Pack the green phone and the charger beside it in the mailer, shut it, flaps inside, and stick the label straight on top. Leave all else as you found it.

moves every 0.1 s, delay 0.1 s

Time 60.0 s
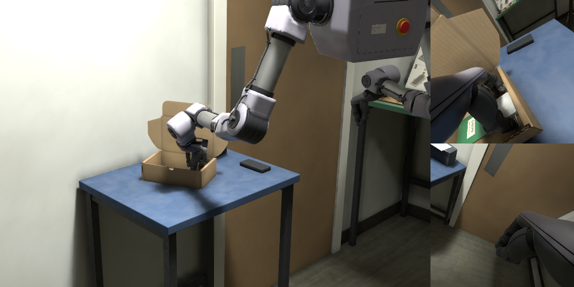C519 R631668787504600504449499586000t514539624i521548625m505549625r489551622l471552609e672627690 L483696729500600500463500407061t515492624i524416626m505415626r486415622l464415609e520626646

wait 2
L499479500
Rt501504499 L499458500
L495452499
L491461498
L478479496
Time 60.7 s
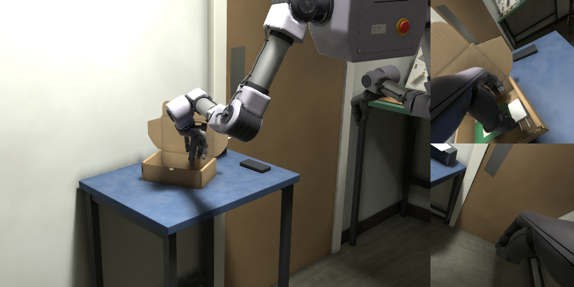C519 R631668787504600504449499586000t514539624i521548625m505549625r489551622l471552609e672626690 L482680728499600500463500407061t515491624i524415626m505415626r486415622l464415609e515623640

L464496493
L456506492
L454508493
Rt501503499 L455509493500499500500
L458508493
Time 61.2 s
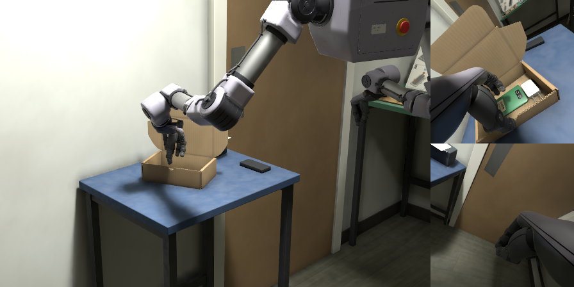C519 R631668787504600504449498586000t514539624i521548625m505549625r489551622l471552609e672627690 L464679725500600500463500407061t515491624i524415626m505415626r486415622l464415609e502615641

L473505495
L490502498
hold
hold
hold
